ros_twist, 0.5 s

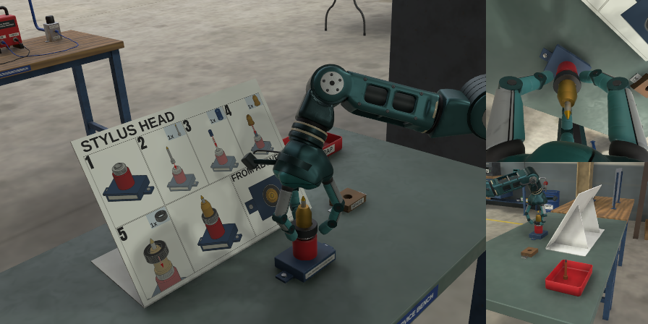R 473 401 943, 0 -1 -100, 1 -100 1, 48, tips 0 -34 151, 28 16 152, -28 16 152. Camera -39 997 1448, 67 -60 -43, -69 -71 -8

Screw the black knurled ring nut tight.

twist: {linear: {x: -0.001, y: 0.001, z: 0.001}, angular: {x: 0.01, y: 0.00, z: 1.17}}
gripper: {position: 0.038}
thumb: {thumb_x: 0.000, thumb_y: 0.013, thumb_z: 0.003}
index: {index_x: -0.009, index_y: -0.005, index_z: -0.002}
middle: {middle_x: 0.015, middle_y: -0.010, middle_z: -0.002}
